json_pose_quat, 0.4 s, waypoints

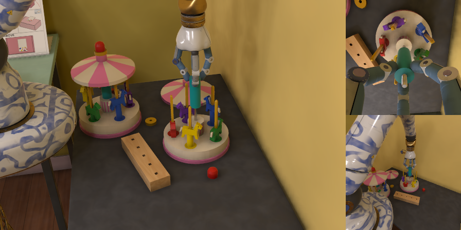R 551 46 214, 0 -1 -100, 79 -61 0, 24, tips 0 -18 147, 18 10 147, -19 11 147. Base. Camera 339 -945 759, 12 83 -55, 98 -18 -4
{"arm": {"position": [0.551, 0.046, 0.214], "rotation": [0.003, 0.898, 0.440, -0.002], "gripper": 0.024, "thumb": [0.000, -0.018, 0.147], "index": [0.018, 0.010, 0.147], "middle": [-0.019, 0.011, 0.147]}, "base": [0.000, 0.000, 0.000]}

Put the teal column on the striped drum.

{"arm": {"position": [0.551, 0.046, 0.170], "rotation": [0.003, 0.898, 0.441, 0.000], "gripper": 0.009, "thumb": [0.000, -0.015, 0.146], "index": [0.013, 0.009, 0.145], "middle": [-0.012, 0.007, 0.145]}}
